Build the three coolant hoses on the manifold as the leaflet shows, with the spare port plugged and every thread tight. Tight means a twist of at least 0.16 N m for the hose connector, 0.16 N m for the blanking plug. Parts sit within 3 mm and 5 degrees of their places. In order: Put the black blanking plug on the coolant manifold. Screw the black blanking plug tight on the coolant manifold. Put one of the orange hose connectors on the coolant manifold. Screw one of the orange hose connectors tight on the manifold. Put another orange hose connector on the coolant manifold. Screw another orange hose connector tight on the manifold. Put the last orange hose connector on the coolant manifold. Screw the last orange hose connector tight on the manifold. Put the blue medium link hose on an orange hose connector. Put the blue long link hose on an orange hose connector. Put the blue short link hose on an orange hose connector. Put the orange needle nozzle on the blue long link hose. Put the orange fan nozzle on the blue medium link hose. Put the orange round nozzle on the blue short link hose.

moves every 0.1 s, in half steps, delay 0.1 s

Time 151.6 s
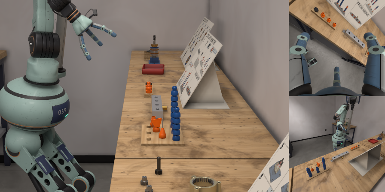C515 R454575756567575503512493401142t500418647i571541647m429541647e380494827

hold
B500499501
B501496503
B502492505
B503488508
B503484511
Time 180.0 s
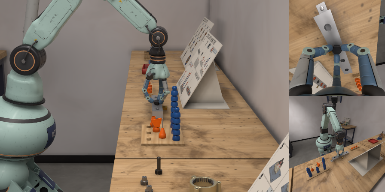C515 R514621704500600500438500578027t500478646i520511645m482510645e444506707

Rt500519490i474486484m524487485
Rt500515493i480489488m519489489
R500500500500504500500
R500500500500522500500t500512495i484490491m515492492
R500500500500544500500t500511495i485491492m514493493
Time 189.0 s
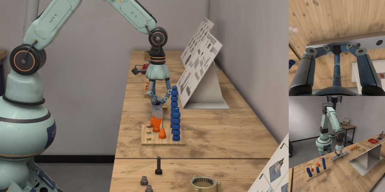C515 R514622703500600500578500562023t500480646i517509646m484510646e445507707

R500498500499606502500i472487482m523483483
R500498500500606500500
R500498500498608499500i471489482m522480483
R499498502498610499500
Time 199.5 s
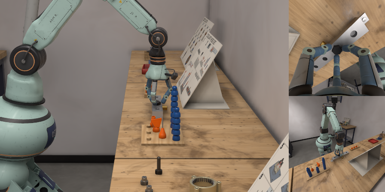C515 R514622704500600500406500467037t500473646i521515646m477513647e445507707

R500500500501404498500
R500500500501394498500
R500500500500390500500
R500500500502390501500i501500500
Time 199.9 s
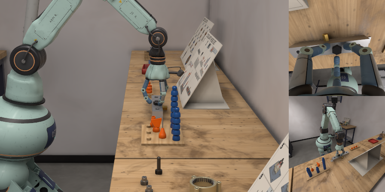C515 R514622704500600500456500410041t500471646i524514646m475514647e445507707

R500500500503390499500
R500500500501392498500
R500500500501390498500
R500500500500390500500
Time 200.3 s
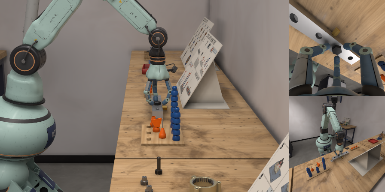C515 R514622704500600500537500407041t500471646i525514646m475514647e445507707

R500500500500390500500
R500500500502390501500
R500500500502392501500
R500500500501392498500
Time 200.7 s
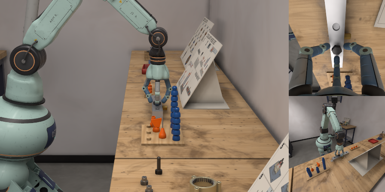C515 R514622704500600500594500466041t500471646i525514646m475514647e445507707

R500500500501392498500
R500500500500390500500
R500500500502390501500
R500500500502392501500
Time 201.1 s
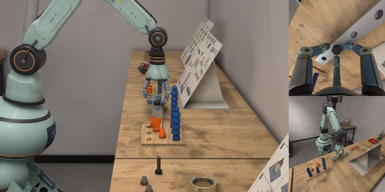C515 R514622704500600500588500547041t500471646i525514646m475514647e445507707

R500500500501390498500
R500500500501390498500
R500500500500400500500
R500500500500438500500
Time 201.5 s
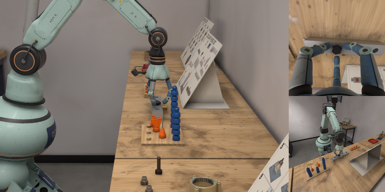C515 R514622704500600500527500596041t500471646i525514646m475514647e445507707

R500500500500476500500
R500500500500496500500
hold
hold
hold
